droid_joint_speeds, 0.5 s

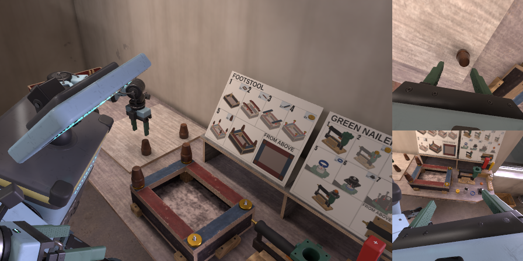R joints 59 77 39 134 -55 91 -2, 296 -305 463, 58 59 -56, 80 -53 28, 110. L joints 114 133 -91 133 -90 87 59, 168 543 139, 0 0 -100, 86 -51 0, 64. Torso joints 403. Base. Camera 534 -643 923, -8 84 -54, 100 9 -1

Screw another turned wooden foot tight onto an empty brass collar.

[-0.02, -0.02, -0.02, -0.02, -0.02, 0.01, -0.03, 0.00, 0.00, -0.03, 0.01, 0.01, 0.00, 0.01, 0.04, 0.42, 0.000, 0.040, -0.023, 0.000]
